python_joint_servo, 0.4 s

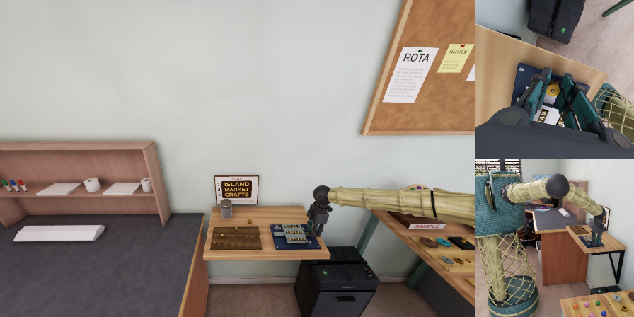R joints 133 75 25 107 -86 -65 -53, 614 -568 41, -1 0 -100, -98 20 1, 23. Torso joints 716. Base. Camera 139 -26 729, 88 -24 -41, -26 -96 0
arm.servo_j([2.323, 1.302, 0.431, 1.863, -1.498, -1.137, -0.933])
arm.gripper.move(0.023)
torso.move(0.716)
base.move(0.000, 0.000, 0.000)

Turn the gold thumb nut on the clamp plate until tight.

arm.servo_j([2.347, 1.313, 0.413, 1.887, -1.509, -1.145, -0.098])
arm.gripper.move(0.000)
